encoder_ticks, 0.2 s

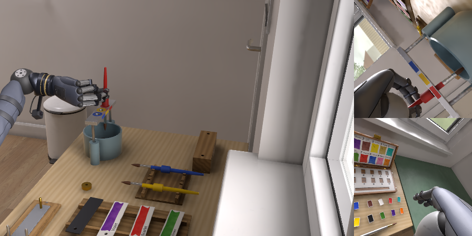R joints 103 9 -94 115 -114 93 -74, 437 61 1019, 0 0 -100, 100 0 0, 96, tips 15 -12 123, 21 106 124, 4 106 125, -13 107 122, -28 104 102. L joints 2 -1 130 119 83 -85 -157, 7 635 938, 11 99 0, -99 11 9, 6, tips 15 -35 124, 24 -56 125, 6 -55 125, -10 -43 56, -22 -42 51. Torso joints 673. Base. Camera 1062 119 1411, -73 54 -42, 58 82 4
3225,2151,981,3352,748,3106,1203,96,15,-12,123,21,106,124,4,106,125,-13,107,122,-28,104,102,2067,2035,3523,3398,2996,1078,262,6,15,-35,124,24,-56,125,6,-55,125,-10,-43,56,-22,-42,51,673,0,0,2048

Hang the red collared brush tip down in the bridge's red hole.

3225,2151,980,3353,748,3106,1203,96,15,-12,123,21,106,124,4,106,125,-13,107,122,-28,104,102,2071,2037,3526,3396,2993,1072,259,0,15,-47,120,23,-51,123,5,-48,121,-10,-43,56,-21,-42,51,672,0,0,2048
